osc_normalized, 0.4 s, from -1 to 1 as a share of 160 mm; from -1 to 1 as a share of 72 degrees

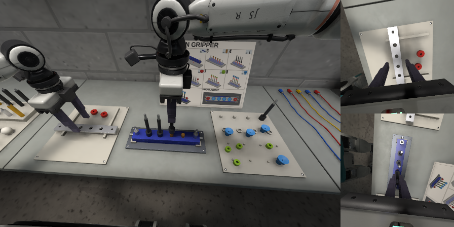R 413 15 140, 0 0 -100, 100 -1 0, 10. L 436 377 58, 0 0 -100, 100 0 0, 60. Base. Head 3 47. Camera 149 5 444, 68 4 -74, 6 -100 0

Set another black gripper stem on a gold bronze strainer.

[0.006, 0.001, -0.071, 0.000, 0.000, 0.000, 0.99, 0.000, 0.000, 0.000, 0.000, 0.000, 0.000, 0.06, 0.000, 0.000, 0.000, 0.000, 0.000]
